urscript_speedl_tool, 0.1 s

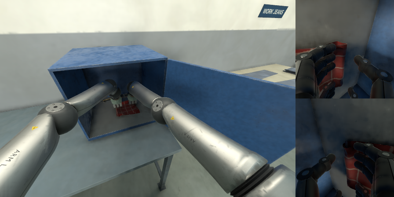R -143 519 727, -23 76 60, 26 65 -72, 39, tips 0 -29 145, 23 27 146, 0 27 146, -23 28 147. L -254 515 680, -22 77 60, -28 -64 71, 39, tips 0 29 145, 23 -27 147, 0 -27 146, -23 -27 147. Base. Head -12 35. Camera 591, 0 58 82, 100 0 0

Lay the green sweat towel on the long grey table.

speedl(in_tool([0.004, 0.000, -0.017, 0.03, 0.01, -0.01]), a=5) # right
rq_move(177) # right
set_thumb([0.000, 0.000, 0.000]) # right
set_index([0.000, 0.000, 0.000]) # right
set_middle([0.000, 0.000, 0.000]) # right
set_ring([0.000, 0.000, 0.000]) # right
speedl(in_tool([0.006, 0.005, -0.014, -0.05, 0.02, 0.01]), a=5) # left
rq_move(176) # left
set_thumb([0.000, 0.000, 0.000]) # left
set_index([0.000, 0.000, 0.000]) # left
set_middle([0.000, 0.000, 0.000]) # left
set_ring([0.000, 0.000, 0.000]) # left
set_base([0.000, 0.000, 0.00])
set_head([0.00, 0.00])
